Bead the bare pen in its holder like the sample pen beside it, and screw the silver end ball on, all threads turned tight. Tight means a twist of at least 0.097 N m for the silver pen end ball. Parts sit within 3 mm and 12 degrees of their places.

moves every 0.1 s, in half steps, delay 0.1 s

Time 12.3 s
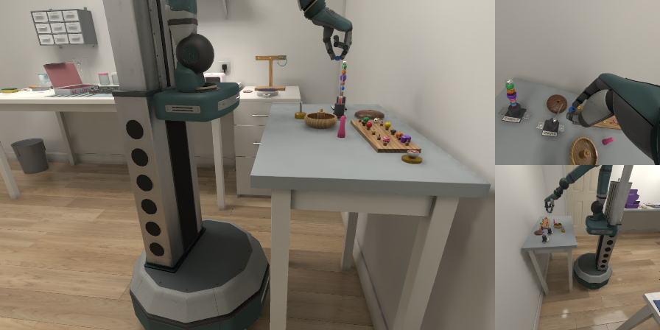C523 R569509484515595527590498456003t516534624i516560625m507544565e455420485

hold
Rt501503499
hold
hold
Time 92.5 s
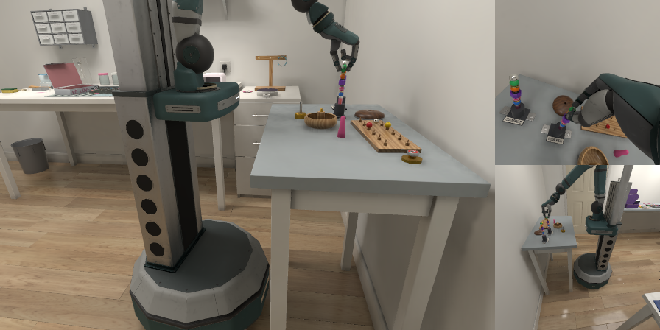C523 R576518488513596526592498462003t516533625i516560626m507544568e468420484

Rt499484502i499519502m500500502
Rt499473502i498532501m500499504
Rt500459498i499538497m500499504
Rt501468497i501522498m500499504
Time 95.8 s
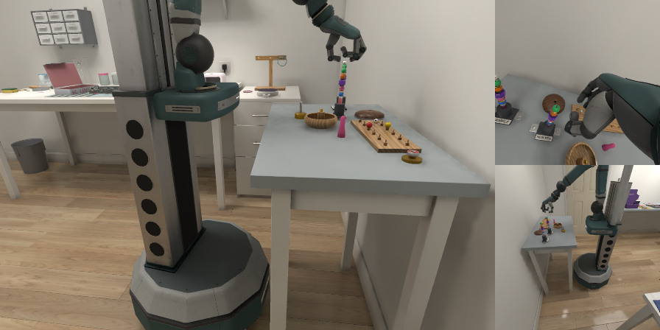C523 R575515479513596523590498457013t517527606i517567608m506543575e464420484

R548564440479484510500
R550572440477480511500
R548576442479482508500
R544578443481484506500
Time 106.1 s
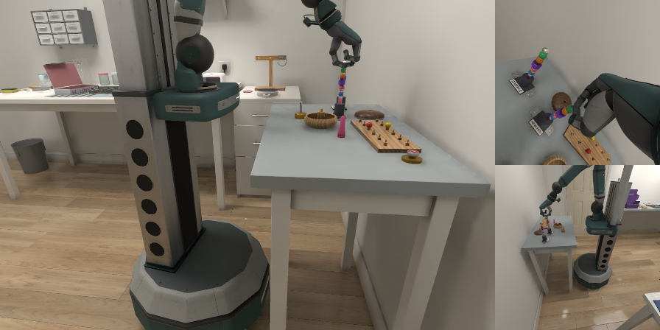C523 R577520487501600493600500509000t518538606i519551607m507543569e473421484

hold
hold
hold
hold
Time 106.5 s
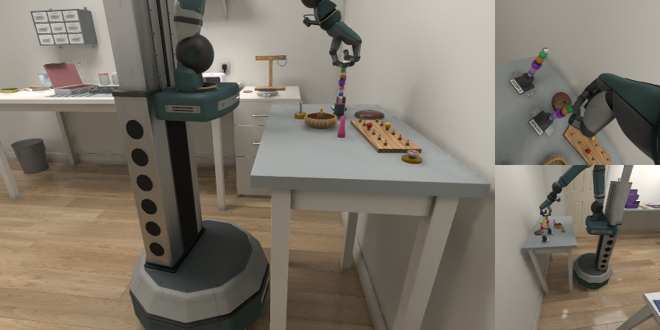C523 R577520487501600493600500509000t518538606i519551607m507543569e473421484

hold
Rm500501499
hold
Rt500503499
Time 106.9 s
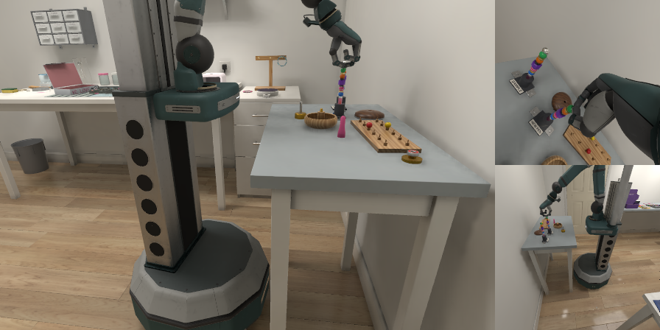C523 R577520487501600493600500509000t518538606i519551607m507544568e473421484

hold
hold
hold
Rm500500499
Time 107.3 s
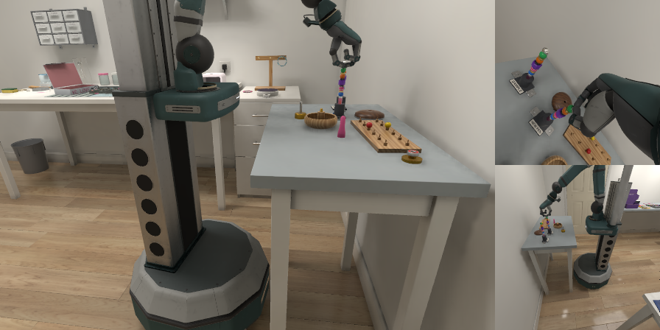C523 R577520487501600493600500509000t517539606i519551607m507544568e473421484

Rt500501499i500499499
Rt500499500i500501500m500500501
Rt500497500i500502500m500500501
Rt500495500i499505500
Rt500489500i498514500m500500502
Rt500490501i498514500m500499503
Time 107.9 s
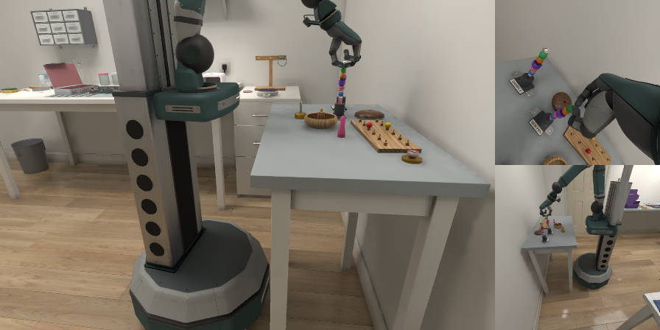C523 R577520487500600493600500509000t517535606i519555607m507544568e473421484

Rm500499504
Rt500498500m499500504
Ri500501500
hold
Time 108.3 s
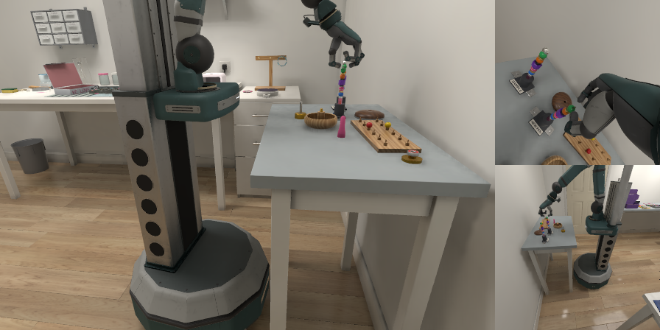C523 R577520487500600493600500509013t517527607i517567607m506544573e473421484

R500494500m500500501
R500484500
R498466502502502500500
R497450506504504502500
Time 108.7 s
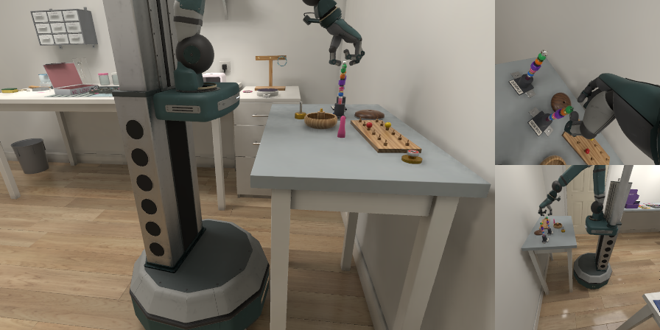C523 R577517487500600493600500509013t517527606i517567607m506544574e472421484

R492448515509506505500
R483458528513512509500
R478468539519518508500
R475474545521522510500
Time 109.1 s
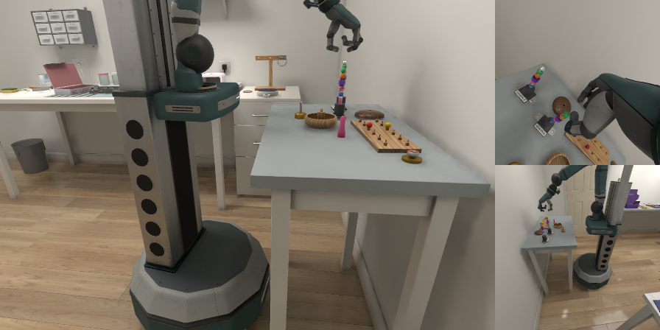C523 R574508492496600501600504502013t517527606i517567607m506544574e466420484

R473476545523524510500
R475478545523524508500
R476480541521522506500
R480484534517518506500
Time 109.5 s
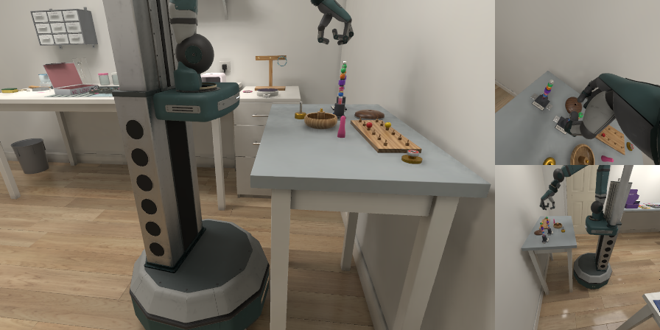C523 R569502502493598518598510486013t517527606i517567607m506544574e461420484

R487488526513514505500
R492494517508508503500
R495496511504504502500
R498498504502502500500
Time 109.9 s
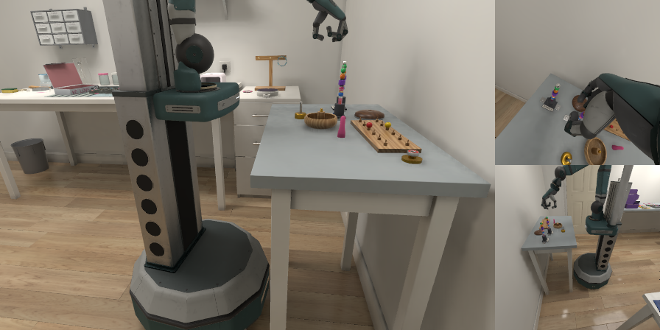C523 R566500507492596526596514478013t517527606i517567607m506544574e458420484

hold
hold
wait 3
R497500510500496500500
R493500525498490498500
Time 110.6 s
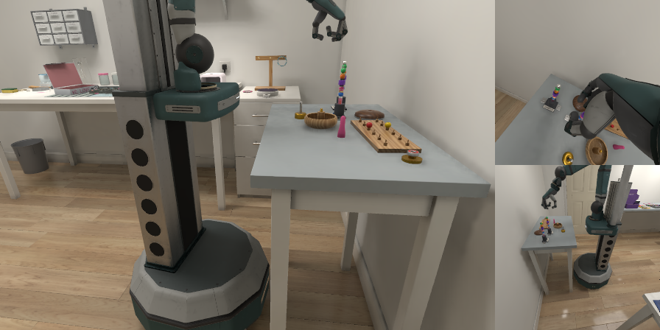C523 R566500507492596527596514477013t517527606i517567607m506544574e458420484

R487500546496480496500
R481500566495472494500
R479500581493466495500
R475500587493464495500
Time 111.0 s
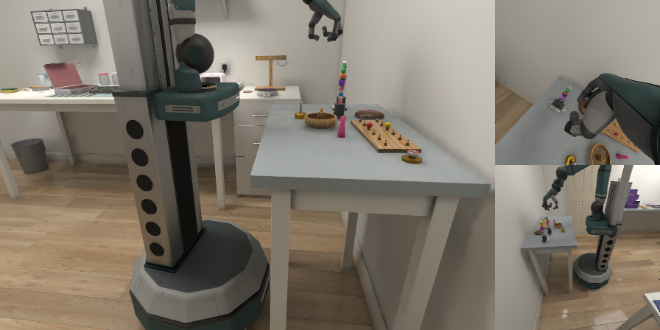C523 R564500516491597523599511490013t517527606i517567607m506544574e457420483

R472500590495464492500
R468502590497464492500
R462504591497464492500
R458506589497464492500
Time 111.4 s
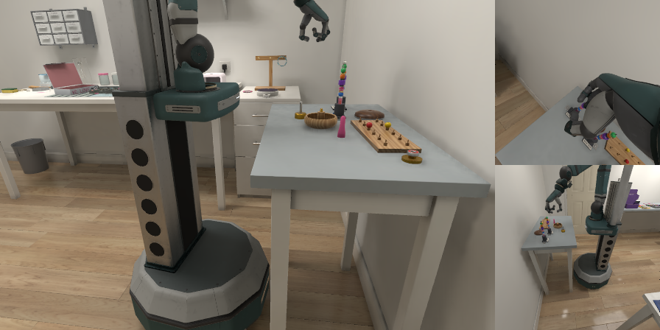C523 R558500533491598516598506516013t517527606i517567607m506544574e458420483

R453508586497466492500
R449508584497466492500
R444510581497466492500
R440514577499466492500
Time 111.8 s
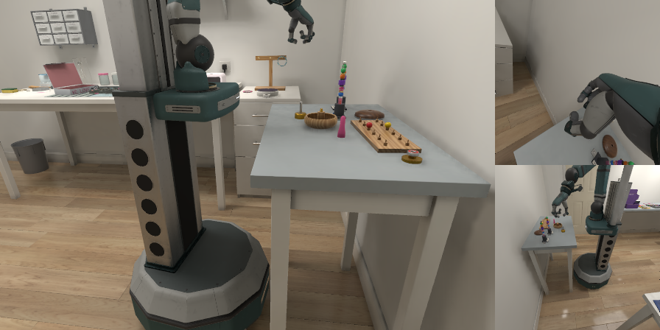C523 R550502550493599511591502541013t517527606i517567607m506544574e459420482

R436516575499466492500
R431516572499468492500
R427520568499468494500
R423522565501468494500
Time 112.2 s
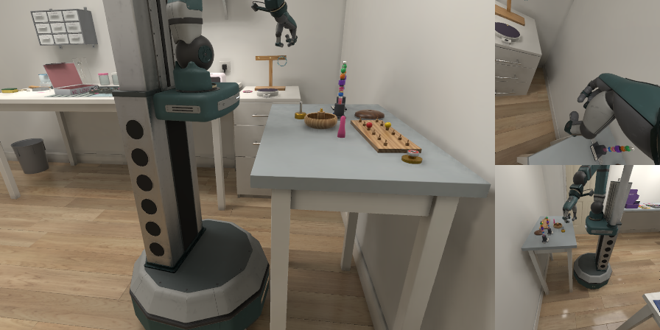C523 R537505565497600508578497562013t517527606i517567607m506544574e460420483

R420522561501468492500
R416522560501468492500
R416522556501468494500
R417524553501470494500
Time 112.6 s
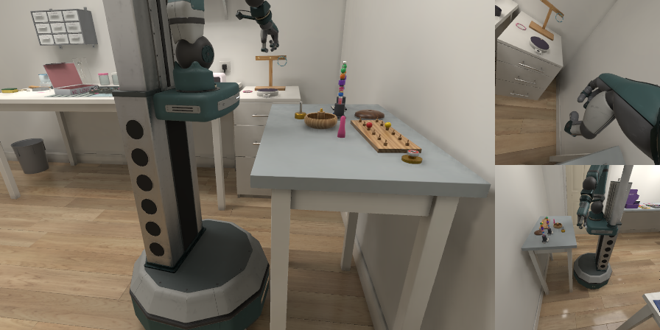C523 R522510577501600508561493579013t517527606i517567607m506544574e461420483

R427522546502474496500
R438518539502478496500
R455512527502484498500
R472506517502490498500
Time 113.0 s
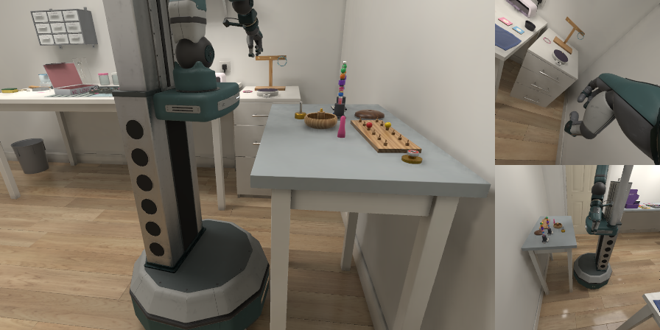C523 R508514586504600508544491589013t517527606i517567607m506544574e462420486

R485504508
hold
hold
hold
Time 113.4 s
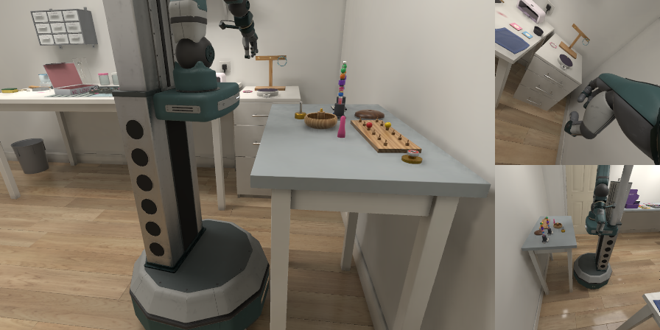C523 R504515588505599509540490591013t517527606i517567607m506544574e463420487

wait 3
R492510505500498500500
R483526510498496500500
R472550517498492502500
R460570522498488502500
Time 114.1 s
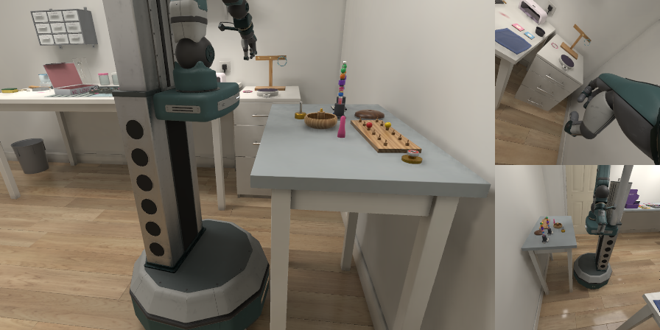C523 R503518589504600509539490592013t517527606i517567607m506544574e463420489

R451584528498486500500
R449590530498486500500
R451592528498488502500
R452594525496488502500
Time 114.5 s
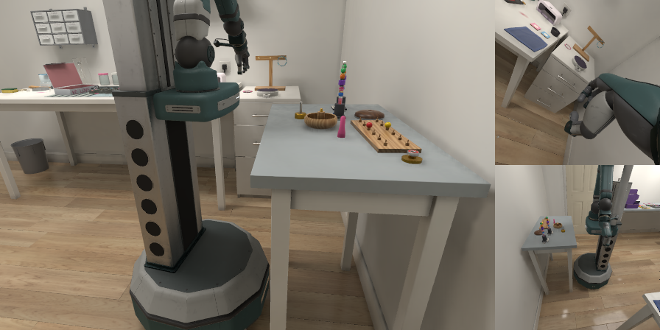C523 R494535595503600507530492595013t517527606i517567607m506544574e468422503

R456596523498488500500
R460598521498490500500
R466600518498492502500
R472602517498494502500
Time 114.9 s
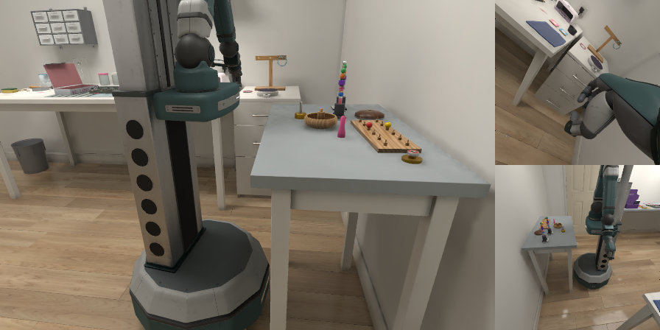C523 R485555600502600505522495597013t517527606i517567607m506544574e471430522

R477604513498494500500
R481604510
R485604508500496500500
R489604505498498500500
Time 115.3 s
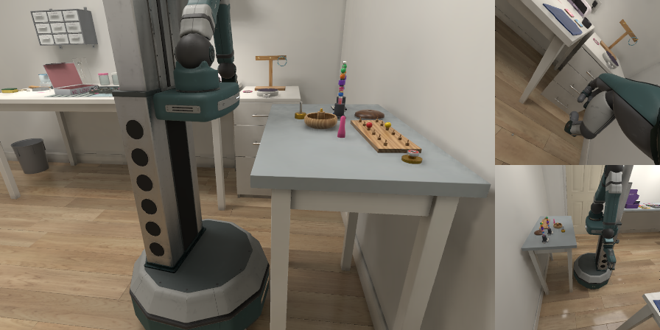C523 R480578603501600503518497598013t517527606i517567607m506544574e472443542

R490606503498498500500
R492606503
R492606503500498500500
R492606503498498500500
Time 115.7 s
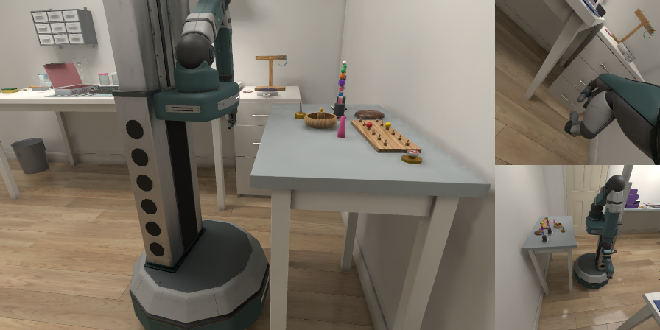C523 R478601604500600502517498599013t517527606i517567607m506544574e474462557

R492604505
R492602505500498500500
R492590503500498500500
R494574501
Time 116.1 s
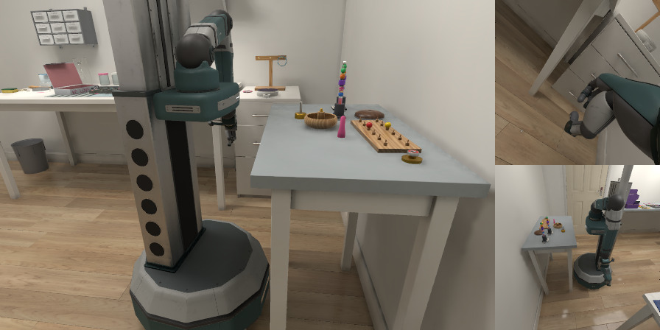C523 R476623605500600500515500599013t517527606i517567607m506544574e474483566

R496550502500500500500
R498530500
R500514500
hold
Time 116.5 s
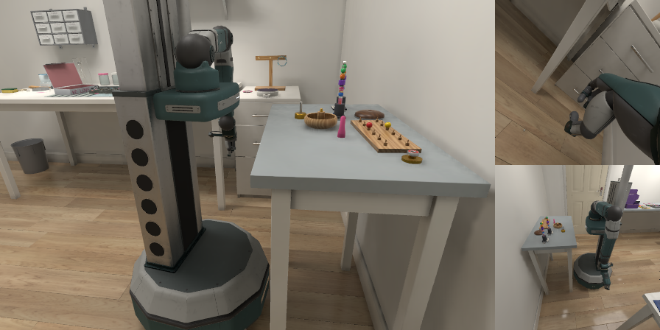C523 R475635605500600500515500599013t517527606i517567607m506544574e474495568

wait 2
R500500500
R500504500e500504500
R498512500e500512500
R498520500e500518500
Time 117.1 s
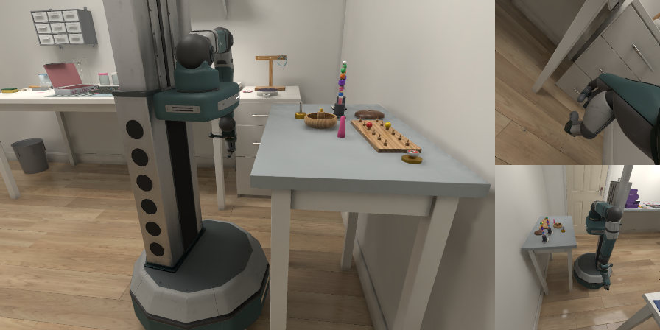C523 R475636605500600500515500599013t517527606i517567607m506544574e474496568

R500526500e500524500
R500530500e500530500
R500536500e500536500
R500544500e500542500
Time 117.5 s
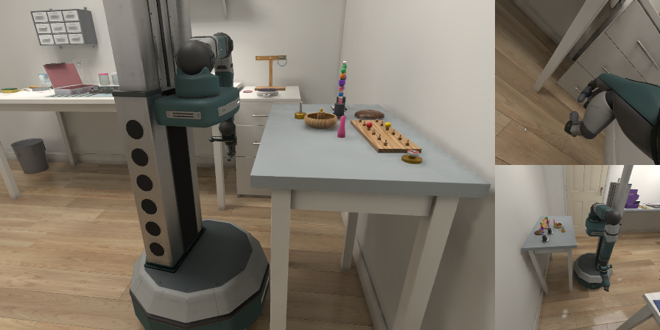C523 R475642605500600500515500599013t517527606i517567607m506544574e474501568

R500550500e500550500
R500548500e500548500
R500548498e500546500
R500546498e500546500
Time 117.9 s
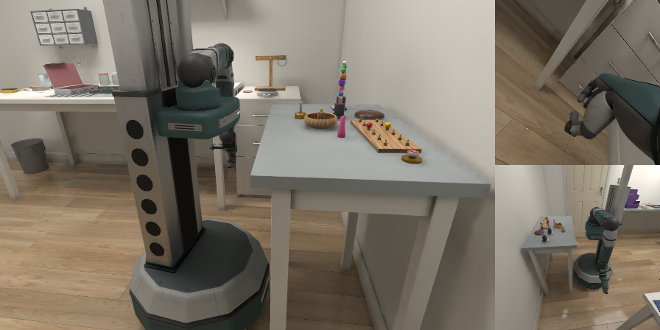C523 R475652605500600500515500599013t517527606i517567607m506544574e474512568

R500544500e500544500
R500540500e500540500
R500538500e500538500
R500536500e500536500
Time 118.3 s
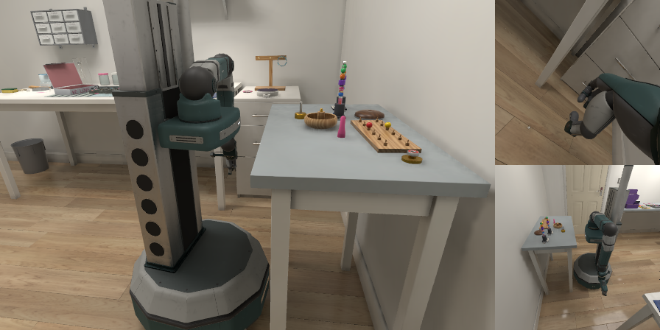C523 R475662605500600500515500599013t517527606i517567607m506544574e474521568

R500536500e500536500
R500538498e500536500
R500538498e500538500
R500534500e500534500
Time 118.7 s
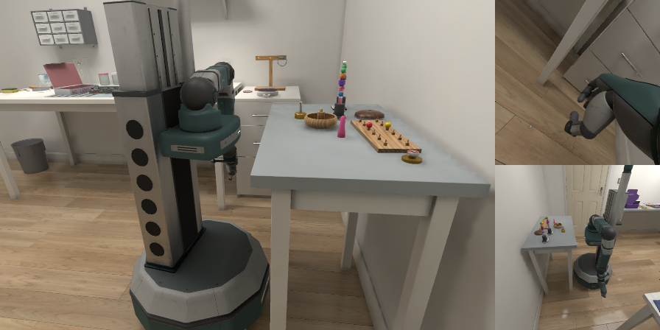C523 R475670605500600500515500599013t517527606i517567607m506544574e474529568

R500532500e500530500
R500532500e500530500
R500532500e500532500
R500530500e500530498
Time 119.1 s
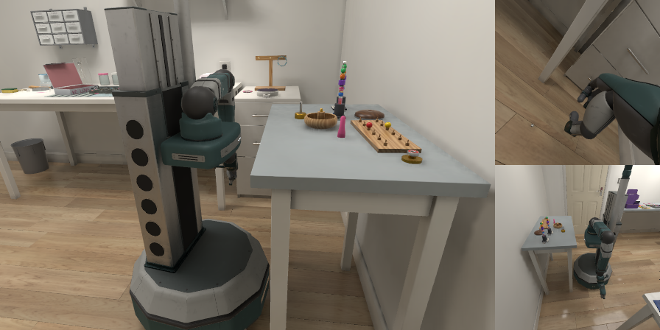C523 R475677605500600500515500599013t517527606i517567607m506544574e474536568

R500538500e500538500
R500538500e500538500
R500534500e500534500
R500532500e500532500
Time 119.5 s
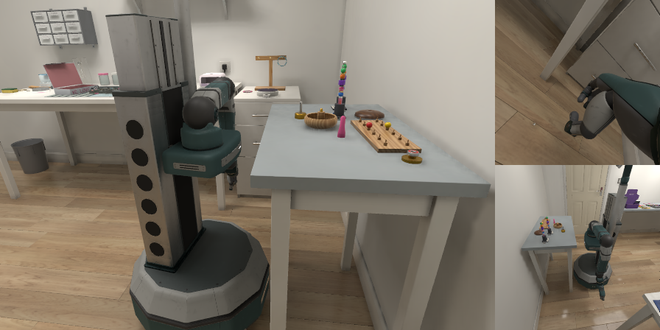C523 R475685605500600500515500599013t517527606i517567607m506544574e474544568

R500532500e500532500
R500532500e500532500
R500532500e500532500
R500532500e500532500
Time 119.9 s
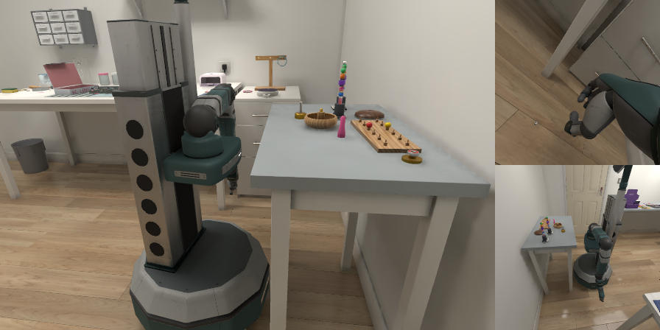C523 R475692605500600500515500599013t517527606i517567607m506544574e474551568

R500532500e500530500
R500530500e500530500
R500530500e500530500
R500530500e500530500
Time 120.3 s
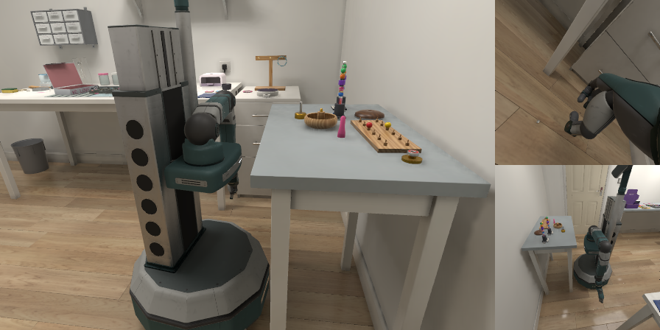C523 R475698605500600500515500599013t517527606i517567607m506544574e474558568

R500530498e500530500
R498528500e500526498
R498536500e500536500
R500540500e500538500
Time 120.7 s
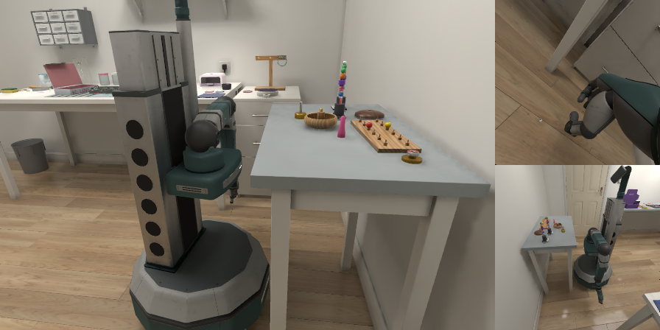C523 R475705605500600500515500599013t517527606i517567607m506544574e474564568

R500538500e500538500
R500534500e500534500
R500532500e500532500
R500532500e500532500
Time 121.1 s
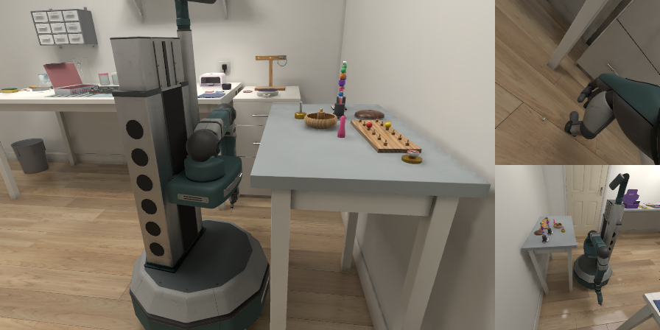C523 R475713605500600500515500599013t517527606i517567607m506544574e474572568

R500532500e500532500
R500530500e500530498
R500536500e500536500
R500540498e500538500
